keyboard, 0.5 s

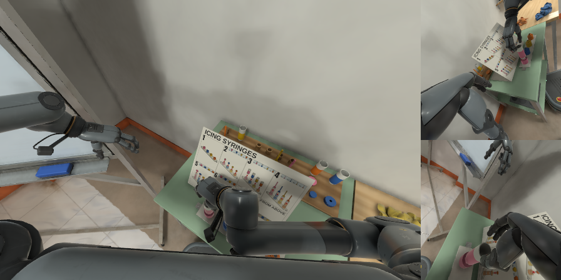R -10 555 170, 0 100 0, -62 0 78, 44, tips 16 16 124, 26 77 125, 6 77 125, -13 40 64. L -330 470 312, 0 100 0, -96 0 -29, 96, tips 17 12 122, 29 -106 123, 6 -107 125, -13 -40 66. Base. Camera 724, 0 79 62, 100 0 0

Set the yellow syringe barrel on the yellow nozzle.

R> a70 r9 w86 q7
